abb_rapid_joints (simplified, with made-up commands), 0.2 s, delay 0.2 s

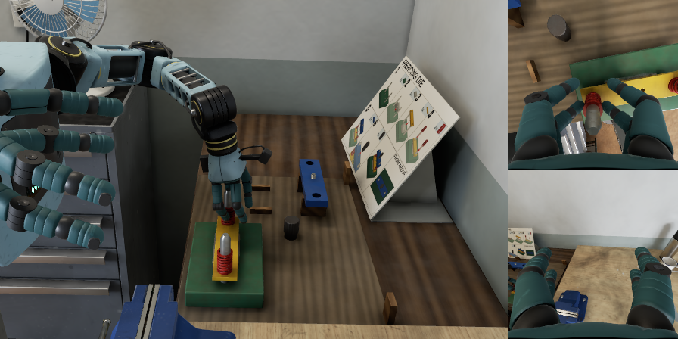R joints 16 63 71 143 -81 103 -60, 305 -345 500, 94 16 -29, 16 -99 -4, 112, tips 19 -66 131, 19 66 131, -19 66 131, -19 -66 131. L joints 59 64 -69 131 -114 86 -37, 407 200 104, 21 -5 -98, -19 -98 1, 37, tips 19 27 131, 19 -27 131, -19 -21 129, -19 20 128. Torso joints 705. Base. Camera 418 -717 704, 2 87 -48, 100 0 3
T_ROB_R: MoveAbsJ [16.0,63.5,71.1,142.5,-81.3,103.4,-59.6], v10, fine, tool0;
T_ROB_R: g_MoveTo 111.7;
T_ROB_R: Set_thumb [18.6,-65.9,131.2];
T_ROB_R: Set_index [18.6,65.7,131.2];
T_ROB_R: Set_middle [-18.6,65.7,131.2];
T_ROB_R: Set_ring [-18.6,-65.7,131.2];
T_ROB_L: MoveAbsJ [59.4,63.9,-68.6,130.5,-113.8,85.6,-37.1], v10, fine, tool0;
T_ROB_L: g_MoveTo 37.3;
T_ROB_L: Set_thumb [18.6,26.8,131.0];
T_ROB_L: Set_index [18.6,-26.7,130.7];
T_ROB_L: Set_middle [-18.6,-20.8,128.7];
T_ROB_L: Set_ring [-18.6,20.4,128.1];
Set_torso [704.8];
Set_base [0.0,0.0,0.0];

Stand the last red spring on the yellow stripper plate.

T_ROB_L: MoveAbsJ [60.3,64.0,-67.9,130.9,-112.5,86.6,-37.2], v30, fine, tool0;
T_ROB_L: Set_index [18.6,-26.9,130.7];
T_ROB_L: Set_middle [-18.6,-25.5,130.9];
T_ROB_L: Set_ring [-18.6,25.3,130.4];
